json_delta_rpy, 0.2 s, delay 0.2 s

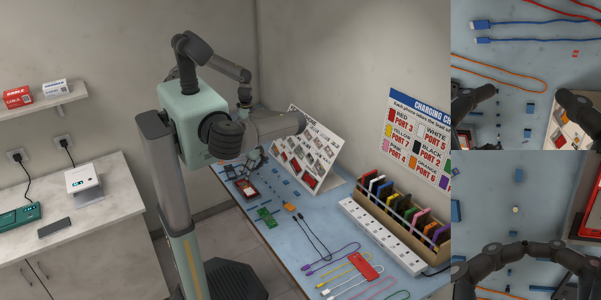R 358 115 902, -1 0 -100, -98 -20 1, 1, tips 0 -10 128, 23 85 142, 0 8 130, -23 93 137. L 438 339 992, 0 1 -100, 100 -1 0, 64, tips 0 41 140, 23 -101 130, 0 -40 141, -23 -103 129. Base. Camera -286 -1141 2066, 29 75 -59, 90 -43 -10

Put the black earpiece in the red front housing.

{"right": {"position": {"x": -15.5, "y": -1.4, "z": -0.5}, "rotation": {"roll": -0.4, "pitch": -0.4, "yaw": -17.2}}, "left": {"grip": 0.50}}
